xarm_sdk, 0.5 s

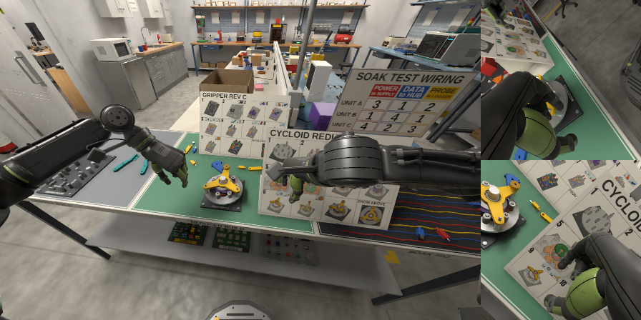R 379 -130 1052, 0 0 -100, 99 11 0, 25, tips 15 19 124, 15 75 125, 7 44 74, -10 40 66, -21 39 59. L 433 201 1019, 2 0 -100, 22 98 1, 23, tips 15 -20 124, 15 -74 125, 6 -43 74, -10 -40 66, -21 -39 60. Base. Head 0 41. Camera 107 0 1402, 75 0 -66, 0 -100 0
right.set_servo_cartesian([379.3, -130.3, 1052.2, 180.0, 0.0, 96.6])
right.set_gripper_position(223)
right.move_thumb(14.8, 19.0, 124.2)
right.move_index(15.3, 74.5, 125.2)
right.move_middle(6.7, 43.8, 73.7)
right.move_ring(-10.1, 39.9, 66.1)
right.move_little(-21.2, 39.0, 59.3)
left.set_servo_cartesian([432.9, 201.3, 1019.3, 179.6, 1.1, 167.5])
left.set_gripper_position(206)
left.move_thumb(14.9, -20.2, 124.3)
left.move_index(14.6, -73.8, 125.3)
left.move_middle(6.2, -43.1, 73.7)
left.move_ring(-9.7, -39.8, 66.0)
left.move_little(-21.0, -38.7, 59.9)
base.move(0.0, 0.0, 0.0)
head.move(0.1, 41.3)

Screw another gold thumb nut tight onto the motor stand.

right.set_servo_cartesian([379.4, -129.6, 1051.8, 180.0, 0.0, 96.6])
right.set_gripper_position(220)
right.move_thumb(14.8, 19.6, 124.0)
right.move_index(15.1, 75.4, 125.8)
right.move_middle(6.6, 43.9, 73.4)
right.move_ring(-10.1, 40.0, 66.3)
right.move_little(-21.0, 39.0, 58.9)
left.set_servo_cartesian([349.3, 290.9, 1015.4, 179.8, 0.4, 168.5])
left.move_thumb(15.3, -19.9, 124.0)
left.move_index(14.5, -73.3, 125.2)
left.move_middle(5.7, -43.1, 74.1)
left.move_ring(-9.8, -39.7, 65.8)
left.move_little(-20.8, -38.6, 60.0)
base.move(0.0, 0.1, 0.0)
head.move(0.2, 41.3)
